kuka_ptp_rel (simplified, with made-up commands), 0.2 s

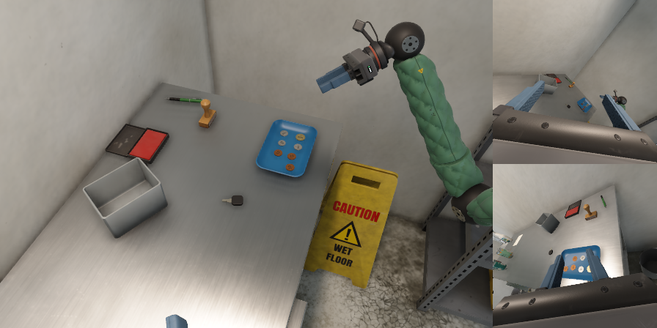R joints 6 32 39 121 -104 89 -3, 620 -573 1065, 76 46 -46, 31 -88 -36, 42. L joints 39 30 -5 131 -106 71 23, 673 155 1297, 54 -83 -13, -75 -55 37, 110. Torso joints 678. Camera 536 179 1648, 23 -59 -77, -94 -34 -2

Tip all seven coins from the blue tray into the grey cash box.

R: PTP_REL {A1 -0.27, A2 -0.05, A3 -2.66, A4 -3.60, A5 -4.40, A6 -0.21, A7 3.94}
L: PTP_REL {A1 -0.06, A2 0.00, A3 0.02, A4 0.03, A5 0.00, A6 -0.02, A7 -0.03}
